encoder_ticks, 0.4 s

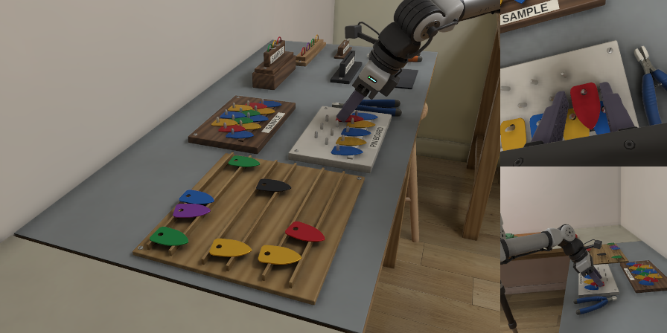R joints 92 96 -91 133 -111 65 54, 671 -170 836, 51 -7 -86, -13 -99 0, 40. Torso joints 541. Camera 598 741 1230, 26 -83 -50, -96 -28 -4
3098,3138,1009,3558,780,2792,2663,40,541

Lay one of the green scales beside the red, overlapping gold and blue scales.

3025,3155,1045,3544,793,2819,2715,40,541
